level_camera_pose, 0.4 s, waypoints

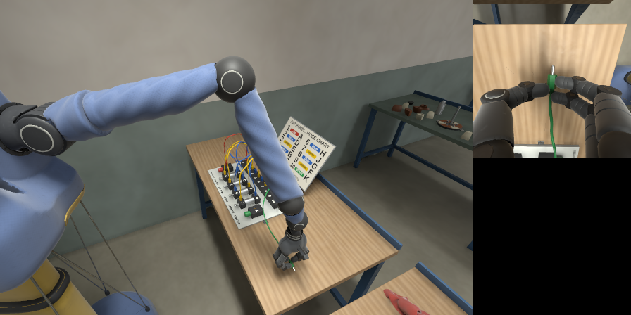R 199 919 558, 1 100 -1, -94 1 -33, 4, tips 0 -16 158, 15 14 160, -15 9 161. Base. Camera 1847, -1 57 82, 100 2 0
R550730389501600499406501467004t500500500i500500500m500500500 B500500500

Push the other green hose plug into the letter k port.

R526732396500600499401500513000t500508496i500492496m500491495
